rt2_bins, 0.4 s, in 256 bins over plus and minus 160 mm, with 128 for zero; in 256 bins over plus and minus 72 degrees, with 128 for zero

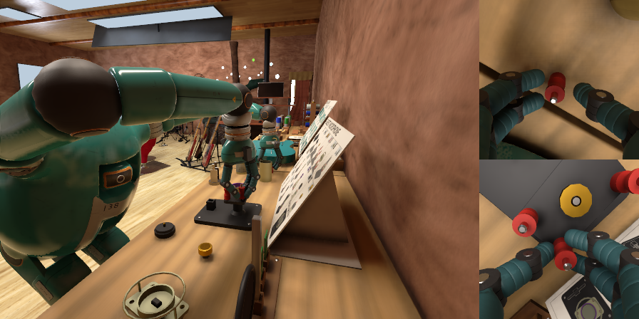R 530 -25 93, 1 12 -99, 69 71 9, 7, tips 0 -12 145, 12 13 146, -12 12 147. L 562 433 30, 6 4 -100, -88 -47 -7, 25, tips 0 21 145, 12 -20 147, -12 -21 146. Base. Camera 657 -566 328, -22 94 -26, 97 23 -1

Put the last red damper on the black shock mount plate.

0 128 128 125 128 128 128 255 128 128 128 128 128 128 128 128 128 128 128 120 128 128 128 232 128 122 128 128 134 128 128 134 128 128 128 128
